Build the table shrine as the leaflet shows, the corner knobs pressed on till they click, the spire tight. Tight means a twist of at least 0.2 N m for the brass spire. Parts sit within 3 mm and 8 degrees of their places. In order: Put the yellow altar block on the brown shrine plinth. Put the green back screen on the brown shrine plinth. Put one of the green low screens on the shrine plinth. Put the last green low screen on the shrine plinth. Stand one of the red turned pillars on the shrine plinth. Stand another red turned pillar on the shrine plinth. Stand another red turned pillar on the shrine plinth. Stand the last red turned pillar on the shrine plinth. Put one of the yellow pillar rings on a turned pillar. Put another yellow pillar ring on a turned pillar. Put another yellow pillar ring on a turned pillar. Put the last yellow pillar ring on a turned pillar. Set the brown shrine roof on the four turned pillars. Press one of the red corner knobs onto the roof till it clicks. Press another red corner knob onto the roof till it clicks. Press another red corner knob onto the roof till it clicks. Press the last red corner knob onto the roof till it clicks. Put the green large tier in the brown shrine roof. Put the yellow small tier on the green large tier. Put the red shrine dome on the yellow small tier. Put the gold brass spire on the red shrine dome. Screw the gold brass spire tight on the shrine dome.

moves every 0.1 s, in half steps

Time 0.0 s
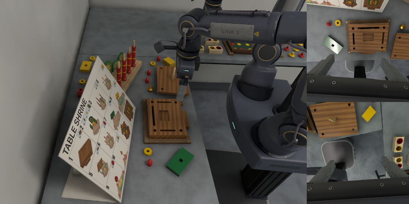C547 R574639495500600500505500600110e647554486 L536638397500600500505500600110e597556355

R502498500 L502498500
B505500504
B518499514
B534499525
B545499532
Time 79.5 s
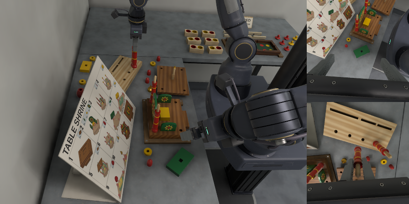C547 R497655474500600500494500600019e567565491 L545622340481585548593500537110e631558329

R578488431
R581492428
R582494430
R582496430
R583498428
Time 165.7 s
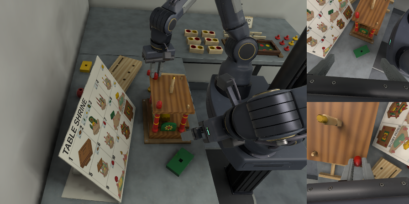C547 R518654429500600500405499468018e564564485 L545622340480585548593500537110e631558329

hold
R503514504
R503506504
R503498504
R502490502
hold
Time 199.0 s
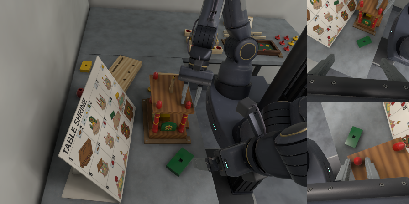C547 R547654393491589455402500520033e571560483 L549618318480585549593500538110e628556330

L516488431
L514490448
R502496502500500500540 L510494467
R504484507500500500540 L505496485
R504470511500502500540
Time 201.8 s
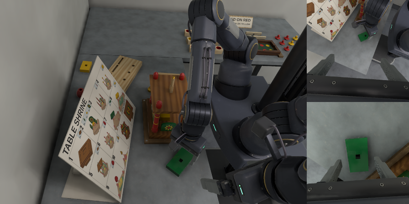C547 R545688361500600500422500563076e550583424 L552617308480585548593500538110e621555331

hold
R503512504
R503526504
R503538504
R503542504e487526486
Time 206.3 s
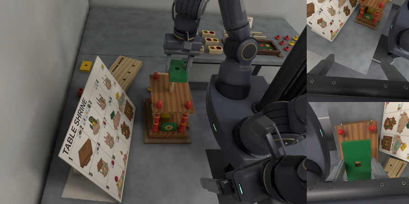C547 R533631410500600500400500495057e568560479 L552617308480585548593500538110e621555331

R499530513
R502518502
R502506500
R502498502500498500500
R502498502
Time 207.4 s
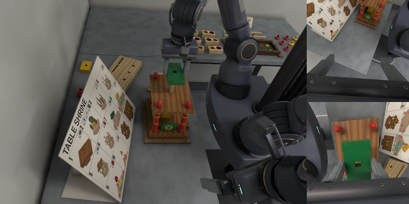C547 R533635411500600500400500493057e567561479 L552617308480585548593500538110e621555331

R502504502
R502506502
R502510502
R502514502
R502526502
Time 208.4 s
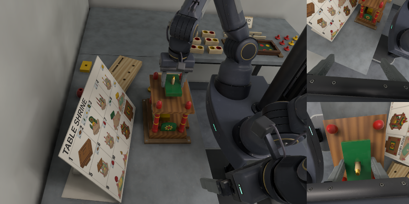C547 R533650411500600500400500493057e562564478 L552617308480585548593500538110e621555331

R502536502
R502524502
R502512502
hold
hold
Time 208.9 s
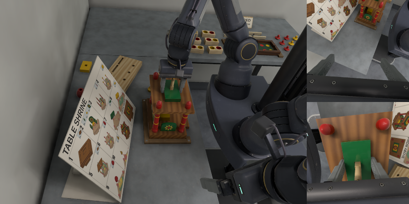C547 R533656411500600500400500493057e560565477 L552617308480585548593500538110e621555331

hold
R500500502500500500514
hold
R502500502
hold
hold
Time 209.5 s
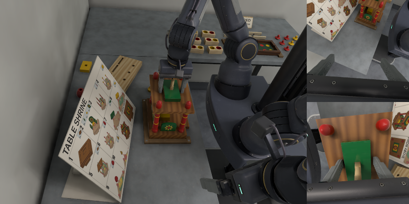C547 R533656411500600500400500493071e560565477 L552617308480585548593500538110e621555331

hold
R502488502500502500518
R500472502
R494460509500504500500
R482456522498508500500
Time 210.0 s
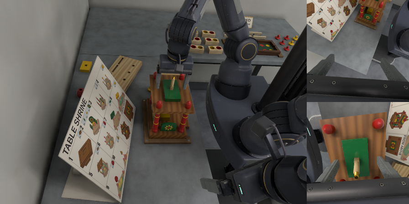C547 R532650412500600500400500496089e562564478 L552617308480585548593500538110e621555331

R464458542496516501500
R445464560496522501500
R433476573494528501500
R426486579494532501500
R426492579492534502500
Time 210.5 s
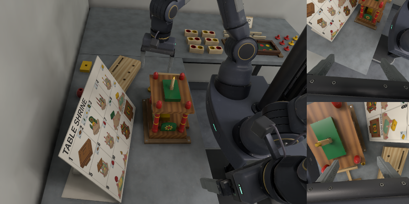C547 R515643429499600495402500519089e568563486 L552617308480585548593500538110e621555331

R431498571492534502500
R431500569493536504500
R432504567495536503500
R436508564495536503500
R437510562493536504500e483520518
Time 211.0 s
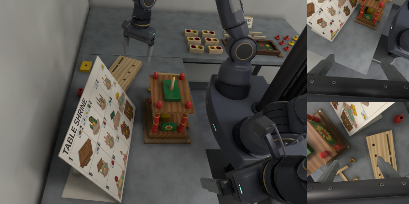C547 R496644446494599489413500550089e566566490 L552617308480585548593500538110e621555331

R437512562493536506500e481520518
R439514560495536505500
R438516558495538507500
R438520556495536507500
R438520558495536507500
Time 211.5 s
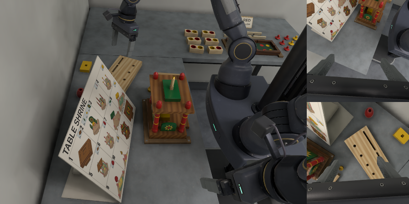C547 R479649462486598487434500576089e560571494 L552617308480585548593500538110e621555331

R438524558495536507500
R438526556495536507500
R436530556497536507500
R434536558497536507500
R436540554498536509500
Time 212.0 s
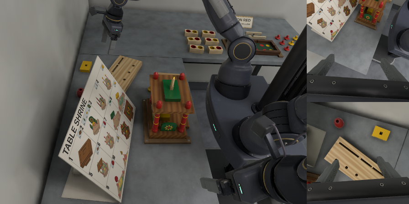C547 R462657476477597490463500593089e552579495 L552617308480585548593500538110e621555331

R434546555498536509500
R432554555498536509500
R433564551500534508500
R434574544500532508500
R443576532500526508500
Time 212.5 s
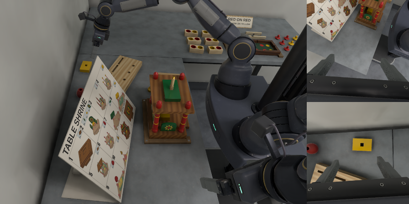C547 R444675489468595497493501600089e539594493 L551617308480585548593500538110e621555331

R456576523501522506500
R468564513501516504500
R478548504501510504500
R488530502
hold
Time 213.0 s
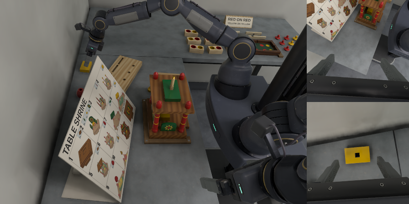C547 R437688492466594501504500600089e532607490 L552617308480585548593500538110e621555331

hold
hold
R502498500
hold
R502498498
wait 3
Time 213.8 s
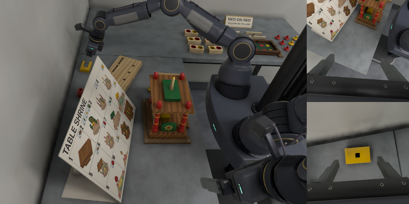C547 R437688492465594501503500600089e531607490 L552617308480585548593500538110e621555331

R496510501
R492524500
R488538500
R486540501
R488536500
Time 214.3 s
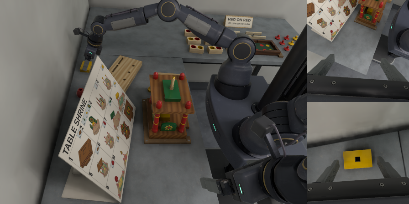C547 R434695492466594501503500600089e529614489 L552617308480585548593500538110e621555331

R492526500
R496514501
hold
hold
R502498500500500500460
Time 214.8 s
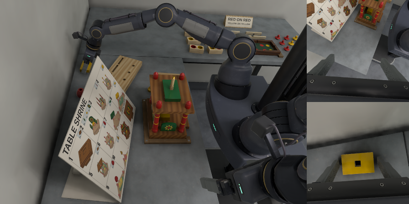C547 R433699492466594501503500600089e527619488 L552617308480585548593500538110e621555331

R502498500500500500460
R502498500500500500460
R502498500500500500460
R502498502500500500490
R502498502500500500490
R502498502500500500490
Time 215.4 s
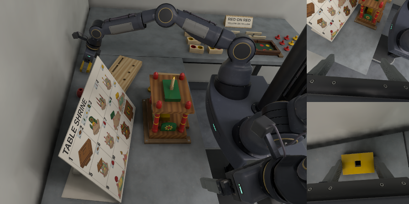C547 R433699492466594501503500600071e527619487 L552617308480585548593500538110e621555331

hold
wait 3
R504480499
R507460494
R521442483
R539434470500498500500e529420512
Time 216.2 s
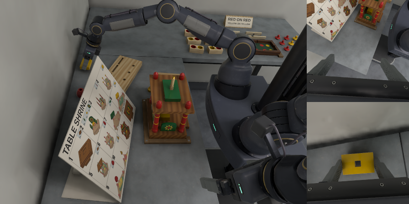C547 R434692490466594501503500600071e529612488 L551617308480585548593500538110e621555331

R556428456
R569428447
R574436442
R575440439500498498500
R575442439500496498500
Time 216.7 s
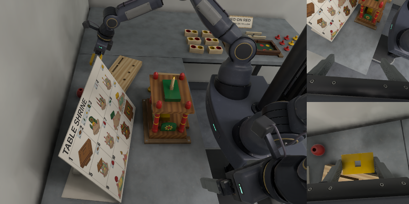C547 R449676478465594501502500600071e542586488 L552617308480585548593500538110e621555331

R577442439
R577446439500498500500
R580446434500496500500
R579448437
R579450437500498498500
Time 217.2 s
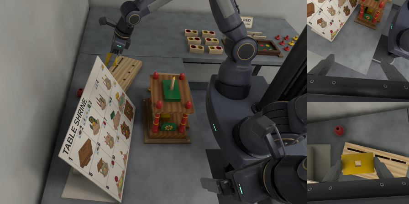C547 R472661460465594500499499600071e557568483 L552617308480585548593500538110e621555331

R581450436500498498500
R580452434
R580452434500496500500
R582452434
R582452434
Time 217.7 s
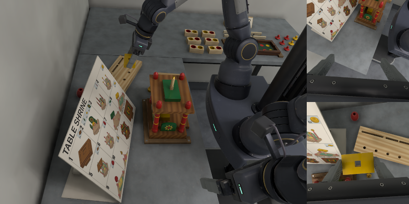C547 R491649444465594500497499600071e573558480 L552617308480585548593500538110e621555331

R581456436498498498500
R583456436498496498500
R583458436
R582460434500498500500
R580460434500498500500
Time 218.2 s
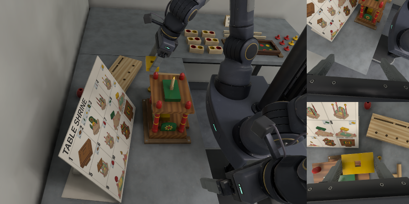C547 R514637425465594498495500600071e585554480 L552617308480585548593500538110e621555331

R579466437
R576470441
R560482455
R543496469500498498500
R521514485
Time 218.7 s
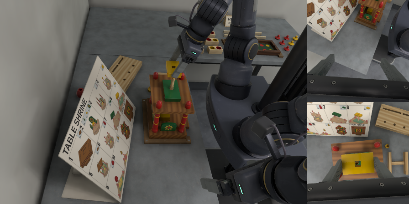C547 R530631412465594498494500600071e589553478 L552617308480585548593500538110e621555331

R509522494
R502516502
hold
hold
hold
hold
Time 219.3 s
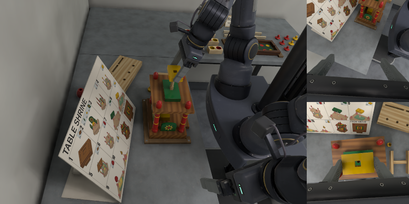C547 R532634411466594498494500600071e588553477 L552617308480585548593500538110e621555331

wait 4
R501500504
R499504504
R501508504
R500510502
R502510502
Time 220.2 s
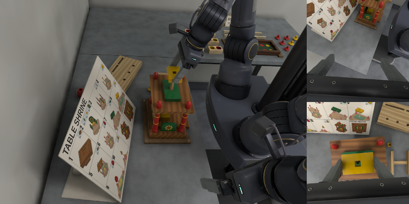C547 R532636411466594498493500600071e587553477 L552617308480585548593500538110e621555331

R502514502
R502528502
R502544502
R500550502
R502548502
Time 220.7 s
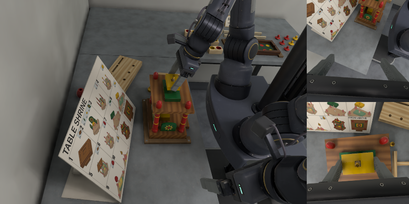C547 R532646411466594498494500600071e584553474 L552617308480585548593500538110e621555331

R502538502e478506490
R503528504
hold
R502502502
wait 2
R502500502500500500515
hold
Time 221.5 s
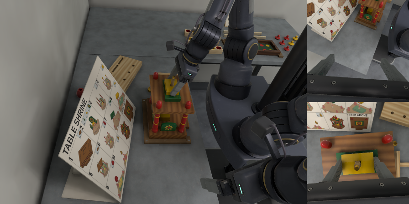C547 R532651411466594498494500600071e581554472 L552617308480585548593500538110e621555331

hold
hold
hold
hold
R502498502500500500475
R505486503
